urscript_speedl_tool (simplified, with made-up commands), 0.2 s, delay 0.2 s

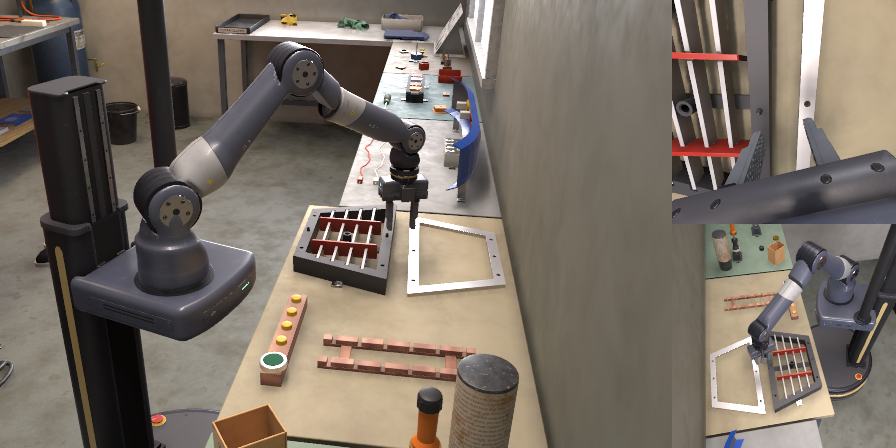R 172 708 1493, 0 100 -1, 98 0 18, 47. Camera 1579, 1 43 90, 100 -2 0

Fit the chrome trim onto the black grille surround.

speedl(in_tool([0.013, 0.062, 0.059, 0.00, -0.01, 0.54]), a=5)
rq_move(146)
